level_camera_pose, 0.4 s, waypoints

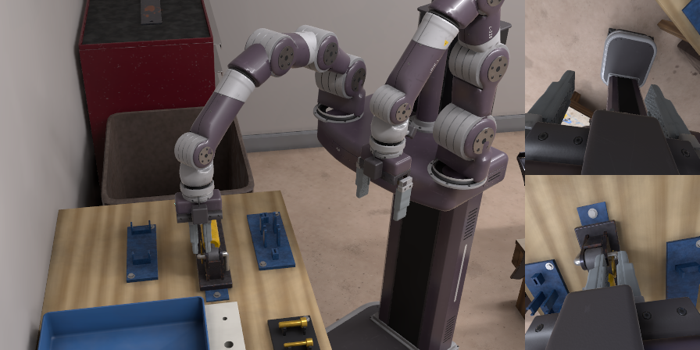R -133 917 1160, 2 99 -11, -99 0 -15, 16. L 245 806 1165, 0 100 0, -63 0 78, 94. Camera 997, 0 54 84, 100 0 0
R467729540502599489401500485016 L561701541500600500437500578094

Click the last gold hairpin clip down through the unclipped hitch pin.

R467725540
